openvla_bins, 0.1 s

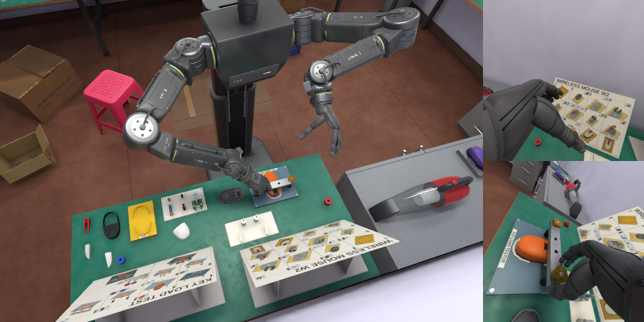R 63 102 1037, 0 50 87, 97 20 -11, 44, tips 13 11 104, 20 68 105, 5 68 105, -8 34 55, -18 33 50. L 220 -48 788, -42 87 26, -81 -49 33, 81, tips 13 10 103, 18 -89 104, 3 -89 105, -11 -90 102, -24 -88 86. Base. Camera 1028, 0 -50 -87

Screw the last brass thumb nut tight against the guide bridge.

128 128 128 128 128 128 126 128 131 128 128 126 128 128 126 128 128 128 128 128 128 128 128 128 128 128 128 128 255 128 128 128 128 128 128 128 128 128 128 128 128 128 128 128 128 128 128
